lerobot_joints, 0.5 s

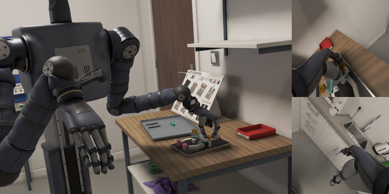R joints 27 13 -25 130 8 -115 30, 470 -135 262, 0 0 -100, 100 0 0, 96, tips 15 -12 123, 21 106 124, 4 106 125, -13 107 122, -28 104 102. L joints -34 5 48 126 12 -69 29, 211 529 71, 1 -1 -100, -47 -88 0, 17, tips 16 -30 124, 24 -60 125, 7 -63 126, -10 -43 56, -22 -42 51. Torso joints 795. Base. Camera 1059 -403 524, -79 57 -20, 60 80 -9
{"right_j1.pos": 27.0, "right_j2.pos": 13.2, "right_j3.pos": -24.7, "right_j4.pos": 130.1, "right_j5.pos": 8.3, "right_j6.pos": -115.1, "right_j7.pos": 30.4, "right_grip.pos": 100, "right_thumb_x.pos": 15.0, "right_thumb_y.pos": -11.9, "right_thumb_z.pos": 123.1, "right_index_x.pos": 21.1, "right_index_y.pos": 105.6, "right_index_z.pos": 124.2, "right_middle_x.pos": 4.0, "right_middle_y.pos": 106.2, "right_middle_z.pos": 125.3, "right_ring_x.pos": -12.5, "right_ring_y.pos": 106.7, "right_ring_z.pos": 121.6, "right_little_x.pos": -28.1, "right_little_y.pos": 104.3, "right_little_z.pos": 102.2, "left_j1.pos": -34.3, "left_j2.pos": 4.6, "left_j3.pos": 47.6, "left_j4.pos": 125.7, "left_j5.pos": 11.8, "left_j6.pos": -69.0, "left_j7.pos": 29.0, "left_grip.pos": 17, "left_thumb_x.pos": 15.8, "left_thumb_y.pos": -30.2, "left_thumb_z.pos": 124.0, "left_index_x.pos": 23.7, "left_index_y.pos": -60.5, "left_index_z.pos": 125.3, "left_middle_x.pos": 7.0, "left_middle_y.pos": -63.0, "left_middle_z.pos": 125.6, "left_ring_x.pos": -10.5, "left_ring_y.pos": -42.5, "left_ring_z.pos": 55.8, "left_little_x.pos": -22.1, "left_little_y.pos": -42.0, "left_little_z.pos": 50.8, "t1.pos": 795.2, "forward.pos": 0.0, "left.pos": 0.0, "turn_left.pos": 0.0}

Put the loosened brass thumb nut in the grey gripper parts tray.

{"right_j1.pos": 26.9, "right_j2.pos": 13.2, "right_j3.pos": -24.6, "right_j4.pos": 130.2, "right_j5.pos": 8.4, "right_j6.pos": -115.2, "right_j7.pos": 30.4, "right_grip.pos": 100, "right_thumb_x.pos": 14.9, "right_thumb_y.pos": -11.9, "right_thumb_z.pos": 123.1, "right_index_x.pos": 21.1, "right_index_y.pos": 105.6, "right_index_z.pos": 124.3, "right_middle_x.pos": 3.9, "right_middle_y.pos": 106.2, "right_middle_z.pos": 125.3, "right_ring_x.pos": -12.6, "right_ring_y.pos": 106.7, "right_ring_z.pos": 121.6, "right_little_x.pos": -28.2, "right_little_y.pos": 104.3, "right_little_z.pos": 102.2, "left_j1.pos": -16.7, "left_j2.pos": 9.5, "left_j3.pos": 36.6, "left_j4.pos": 118.7, "left_j5.pos": -20.9, "left_j6.pos": -108.9, "left_j7.pos": 83.5, "left_grip.pos": 2, "left_thumb_x.pos": 15.0, "left_thumb_y.pos": -47.8, "left_thumb_z.pos": 118.1, "left_index_x.pos": 22.6, "left_index_y.pos": -53.0, "left_index_z.pos": 122.1, "left_middle_x.pos": 6.2, "left_middle_y.pos": -53.3, "left_middle_z.pos": 121.6, "left_ring_x.pos": -10.7, "left_ring_y.pos": -42.8, "left_ring_z.pos": 55.6, "left_little_x.pos": -21.6, "left_little_y.pos": -42.0, "left_little_z.pos": 50.7, "t1.pos": 795.1, "forward.pos": 0.1, "left.pos": 0.1, "turn_left.pos": 0.0}
